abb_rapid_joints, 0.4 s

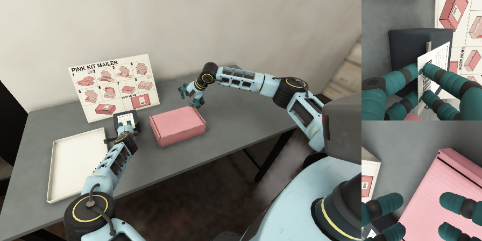R joints 89 41 -88 73 -100 65 20, 672 -228 139, 46 12 -88, -85 -22 -47, 33, tips 19 -25 109, 19 25 110, -19 25 109, -19 -25 109. L joints 86 23 -111 64 -146 20 73, 748 89 78, 82 -29 -50, 47 -17 87, 0, tips 19 8 131, 19 -7 131, -19 -7 131, -19 8 131. Torso joints 640. Base. Camera 138 239 701, 56 -44 -70, -62 -78 0
T_ROB_R: MoveAbsJ [89.3,40.7,-87.6,73.1,-100.1,64.7,19.6], vmax, fine, tool0;
T_ROB_R: g_MoveTo 33.3;
T_ROB_R: Set_thumb [18.6,-25.0,109.2];
T_ROB_R: Set_index [18.6,24.5,109.5];
T_ROB_R: Set_middle [-18.6,25.1,109.4];
T_ROB_R: Set_ring [-18.6,-25.0,109.5];
T_ROB_L: MoveAbsJ [86.2,22.5,-111.5,63.9,-146.4,20.2,72.9], vmax, fine, tool0;
T_ROB_L: g_MoveTo 0.0;
T_ROB_L: Set_thumb [18.6,8.2,130.8];
T_ROB_L: Set_index [18.6,-7.1,131.2];
T_ROB_L: Set_middle [-18.6,-7.3,130.8];
T_ROB_L: Set_ring [-18.6,8.1,131.1];
Set_torso [640.3];
Set_base [0.0,0.0,0.0];

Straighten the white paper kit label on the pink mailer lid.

T_ROB_R: MoveAbsJ [89.3,40.8,-87.7,73.3,-100.2,64.7,19.7], vmax, fine, tool0;
T_ROB_R: g_MoveTo 33.6;
T_ROB_R: Set_thumb [18.6,-25.5,109.2];
T_ROB_R: Set_index [18.6,24.9,109.0];
T_ROB_R: Set_middle [-18.6,25.2,109.6];
T_ROB_R: Set_ring [-18.6,-25.1,109.6];
T_ROB_L: MoveAbsJ [89.0,23.3,-113.5,66.2,-144.9,20.8,73.7], vmax, fine, tool0;
T_ROB_L: Set_thumb [18.6,4.1,129.4];
T_ROB_L: Set_index [18.6,-3.3,129.4];
T_ROB_L: Set_middle [-18.6,-3.8,129.3];
T_ROB_L: Set_ring [-18.6,1.8,128.7];
Set_base [0.0,-0.1,0.0];
